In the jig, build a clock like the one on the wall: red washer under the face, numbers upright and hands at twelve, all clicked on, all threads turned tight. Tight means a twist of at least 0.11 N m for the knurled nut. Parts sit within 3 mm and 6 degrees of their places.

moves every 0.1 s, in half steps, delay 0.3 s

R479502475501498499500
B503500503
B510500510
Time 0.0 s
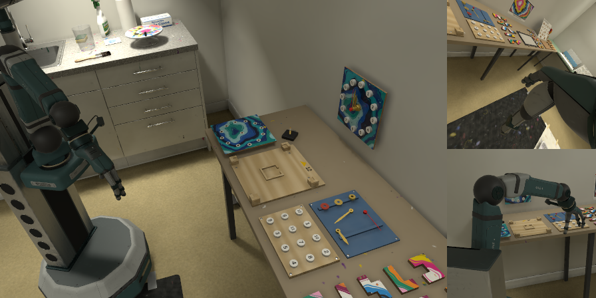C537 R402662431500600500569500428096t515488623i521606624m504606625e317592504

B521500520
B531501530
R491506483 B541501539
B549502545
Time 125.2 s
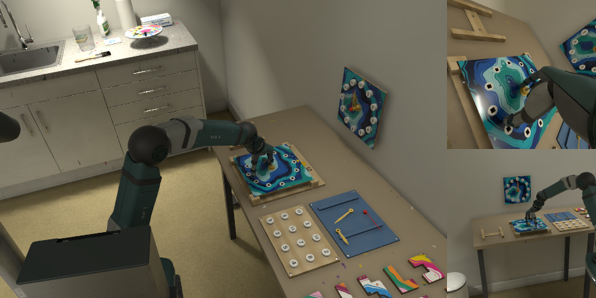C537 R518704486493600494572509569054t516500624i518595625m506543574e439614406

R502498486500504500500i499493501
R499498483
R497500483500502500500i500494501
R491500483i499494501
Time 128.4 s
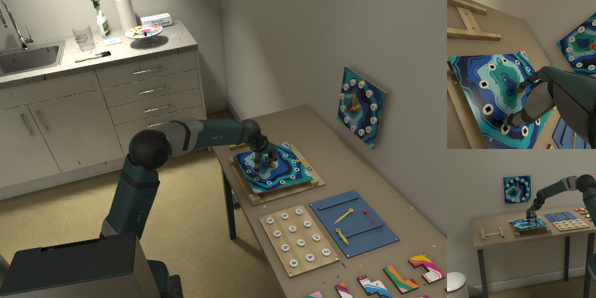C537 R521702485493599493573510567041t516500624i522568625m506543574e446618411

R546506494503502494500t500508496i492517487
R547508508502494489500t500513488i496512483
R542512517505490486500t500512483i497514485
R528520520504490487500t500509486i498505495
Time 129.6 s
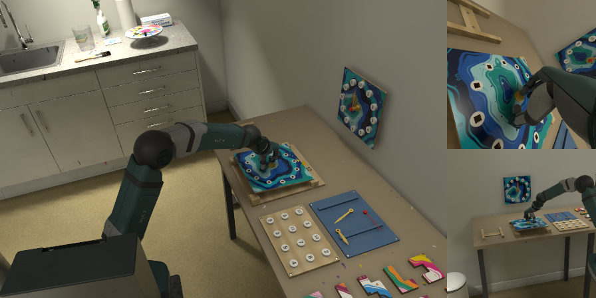C537 R526705490506600496567499574013t516521607i520555601m507543573e447620412

R512528505i495528509m500501503
R513530504i495530509
R513532504i494532509
Ri494534509m499500504
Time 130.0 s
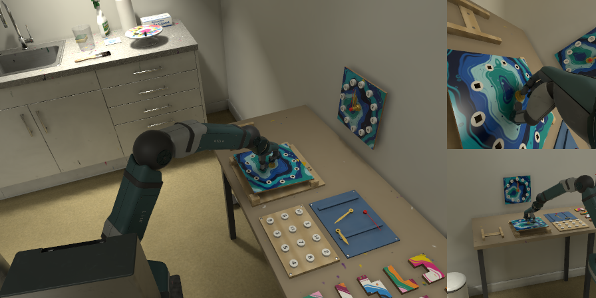C537 R525705490506600497567498574010t517524606i520556601m506544573e447620413

Ri494529506
Ri499503501m500500501
Ri500498502m500500499
Ri501492501m500500498
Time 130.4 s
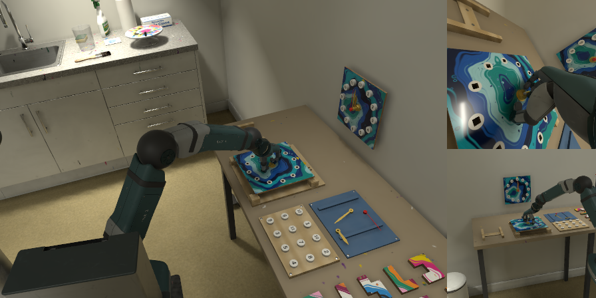C537 R527708492506600497567498574023t517524606i515582608m506544576e448621413

Ri501491500
Rt500499500i501491500
hold
hold
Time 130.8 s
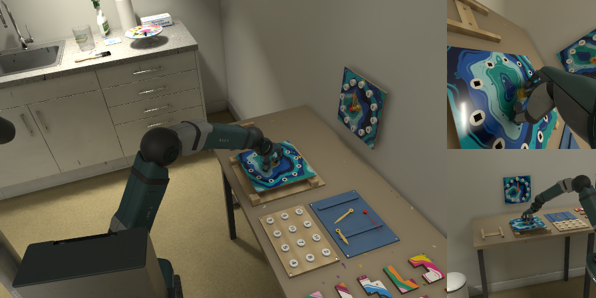C537 R528708492506600497567498574024t517524606i515582607m506544575e446619412

Ri500501501
hold
Rt499497500i500499500
Rt499499500i500495500m501500497
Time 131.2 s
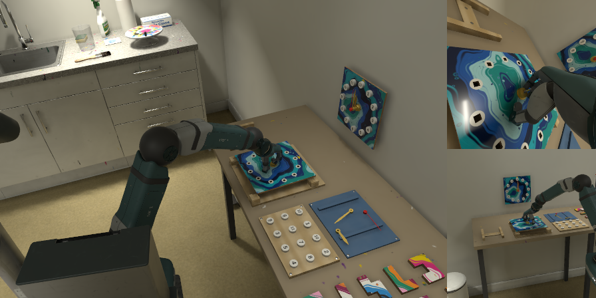C537 R528708491506600496567499574021t517523606i516575607m506544574e445618410

hold
Rt500501500m500500497
Rt500502500m500500497
Ri500497501m500500497
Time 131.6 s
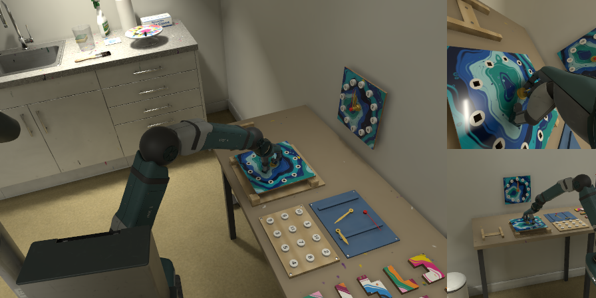C537 R528708491505600496567499574022t516522606i516575606m506544573e445618410

Rm500500497
Rm500500497
Rt500502500i500497500m500500497
Rm500500497
Rt501502500i500497500
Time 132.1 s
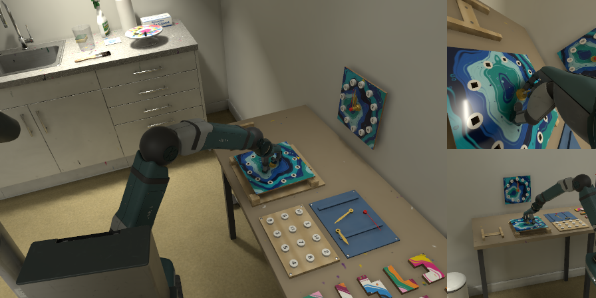C537 R528708491505600496567499574019t516524606i517572606m506544569e445618410

Rm500501498
hold
Ri500497501
Rt500501500
hold
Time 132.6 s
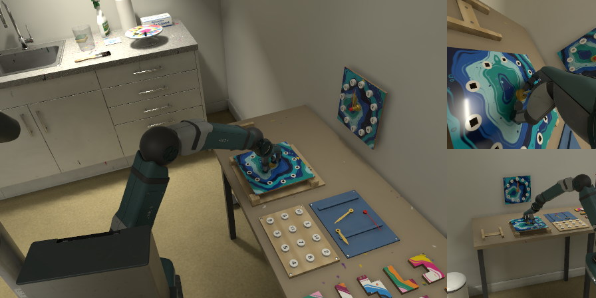C537 R528709491505600496567500574016t517526606i517570606m506545565e445618410

Rt500501500
Rm500499501
Rt500502500i500497500m500499502
Rt501508498i501491498m500499503
Rt502515494i503485494m500500501
Rt502517492i503484492m500501499
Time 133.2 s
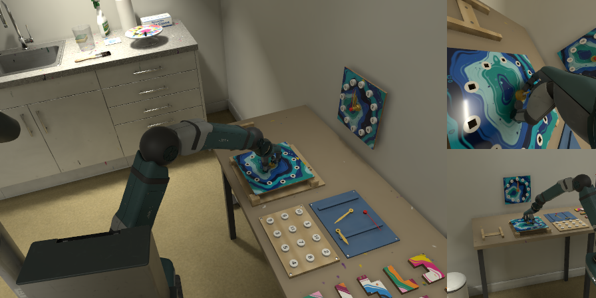C537 R528708491505600496567500574014t517528606i517569606m506544565e445618410

Ri503484492m500501498
Rt502519491i503482492m500500497
Rt502519490m500500498
Ri504481491
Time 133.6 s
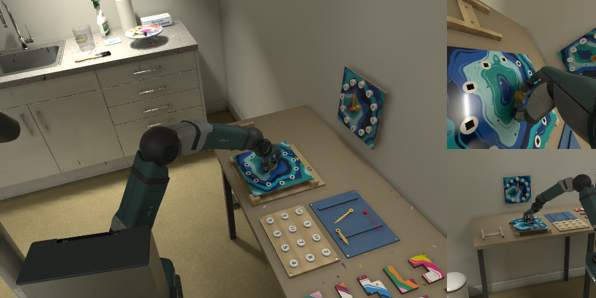C537 R527709491505600496567500574010t517530606i518566606m506545566e445618410

hold
hold
R496508499502506504500
R494508500504510504500
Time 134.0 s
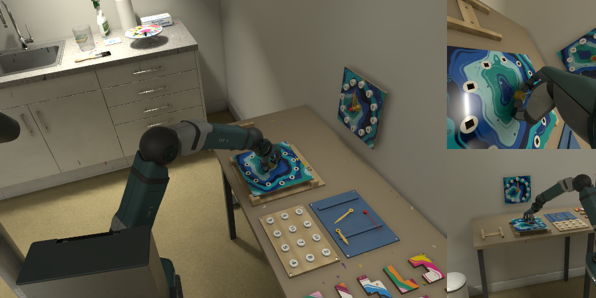C537 R527708491505600496567499574010t518530607i518566607m506545563e445618410

R496510499506512505500
R494510497504512507500
R494512497506514508500
R496512499506514508500t503521488i500483491m500500499
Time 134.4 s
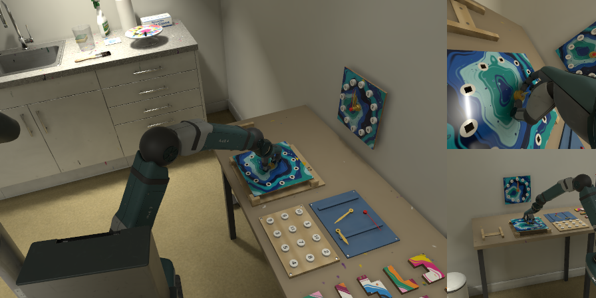C537 R528708491503600499570499571011t518530607i521566607m506545563e445618410

R497510497506514505500
R497510497506512505500
R496510499506512505500
R497510500507514507500
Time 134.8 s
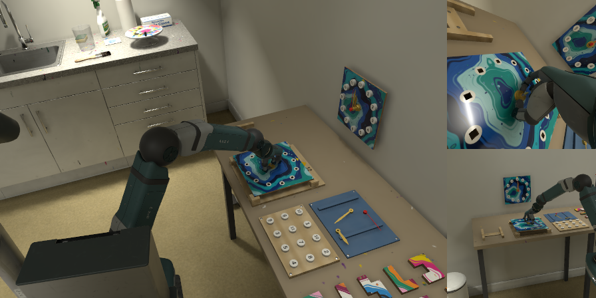C537 R527709491498600503577500564008t516531606i523563606m506545563e445618410

R497510500507514507500
R497510497509514505500
R499510499509514505500t507520488i496483491
R499510499507512507500
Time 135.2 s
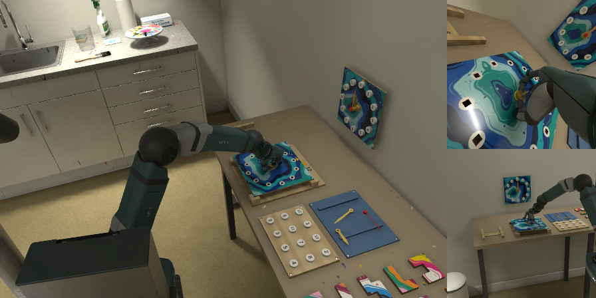C537 R527709491494599509583500556007t515531606i525563606m506545563e445617409

R500510497507512504500
R500512497509514505500
R500512497509514505500
R500512497509514505500
